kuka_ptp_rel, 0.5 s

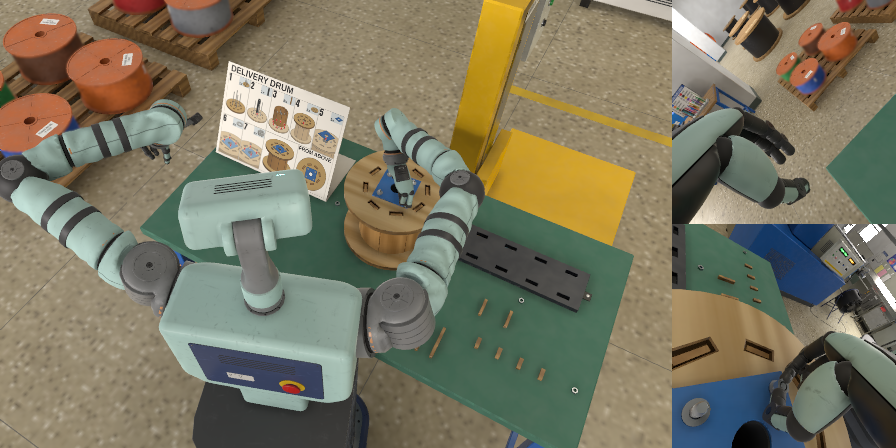R joints 87 40 -88 65 -127 145 -38, 476 -212 195, 0 0 -100, -93 -37 0, 2, tips 15 29 90, 15 49 91, 6 37 53. L joints 101 93 -86 126 122 -128 161, 398 377 348, 0 0 -100, -41 -91 0, 27, tips 13 -20 104, 18 -59 105, 3 -59 105. Torso joints 346. Base. Camera -375 -200 1289, 56 11 -82, 17 -99 -1

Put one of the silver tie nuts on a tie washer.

R: PTP_REL {A1 -23.21, A2 4.11, A3 41.40, A4 3.72, A5 2.52, A6 -11.13, A7 66.08}
R: GRIP(0.5)
L: PTP_REL {A1 0.14, A2 0.10, A3 0.03, A4 0.04, A5 0.16, A6 -0.11, A7 0.01}
L: GRIP(26.6)
